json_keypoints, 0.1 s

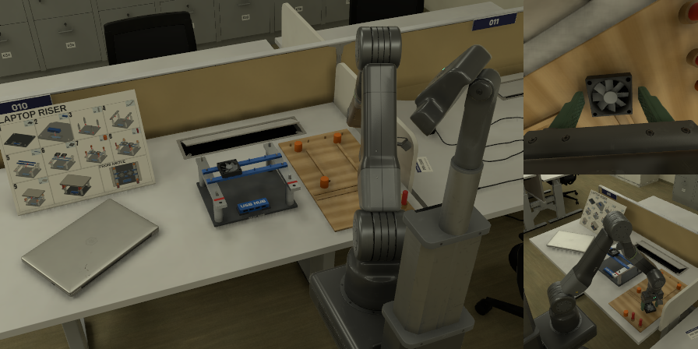R 479 -206 29, -1 7 -100, -93 37 3, 77. Base. Camera -843 581 1213, 75 -25 -61, -33 -94 -2
{"arm": {"points": [479.3, -214.3, 148.8, 523.4, -223.5, 27.6, 433.7, -187.5, 30.8]}, "base": [0.0, 0.0, 0.000]}

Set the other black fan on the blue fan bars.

{"arm": {"points": [479.4, -214.1, 148.0, 511.6, -218.6, 27.2, 446.0, -192.2, 29.5]}, "base": [-0.1, 0.0, 0.000]}
